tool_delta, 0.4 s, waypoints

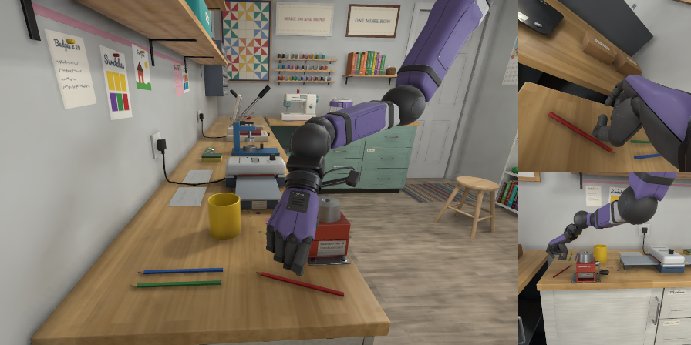R 71 295 348, -3 100 -9, -33 -9 -94, 6, tips 17 30 104, 18 65 105, 6 36 87, -9 31 79, -18 33 70. Base. Camera 353, 0 33 95, 100 -1 0

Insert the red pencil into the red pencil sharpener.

R499465554510500501499t500500500i500500500m500500500r499500499l501499500 B500500500
